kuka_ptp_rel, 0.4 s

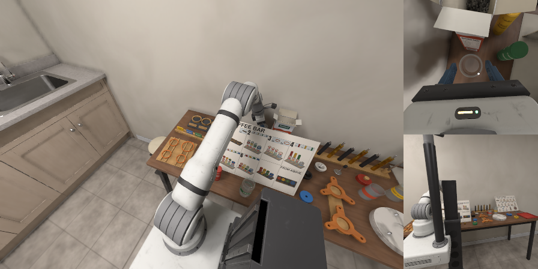R joints 98 56 69 -34 49 88, -129 -702 110, -45 -13 -89, -28 96 0, 68. Torso joints 476. Base. Head -66 47. Camera -44 77 757, 28 -62 -73, -91 -41 0

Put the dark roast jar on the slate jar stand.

PTP_REL {A1 -0.07, A2 0.00, A3 0.11, A4 -0.08, A5 -0.07, A6 0.18}
GRIP(23.0)
